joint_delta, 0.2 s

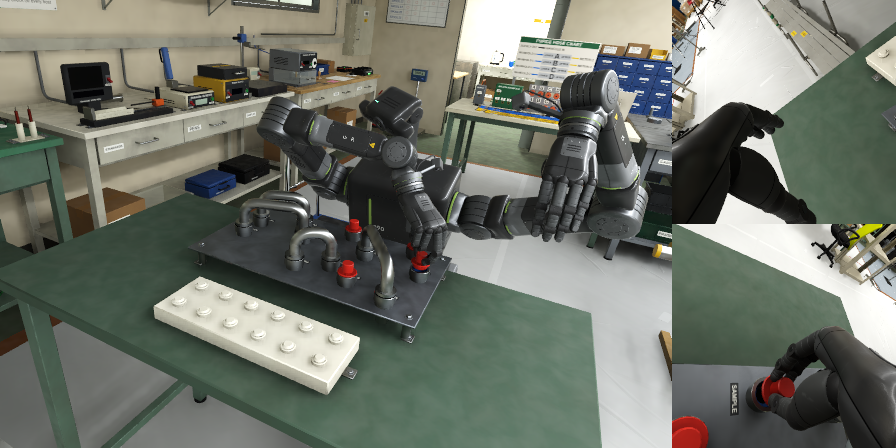R joints 148 8 -93 102 107 -54 40, 395 157 961, 0 0 -100, 50 87 0, 13, tips 14 31 124, 24 56 124, 5 61 125, -10 43 56, -22 42 51. L joints 155 59 -81 88 95 -108 30, 473 356 1134, 0 0 -100, -100 0 0, 96, tips 15 12 123, 21 -106 124, 4 -106 125, -13 -107 122, -28 -104 102. Torso joints 104. Base. Camera 1239 324 1411, -82 -37 -43, -44 89 8

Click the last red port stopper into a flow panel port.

R501500498509494505509487t501528489i497489495m500483492r500500500l500500500 B500500500
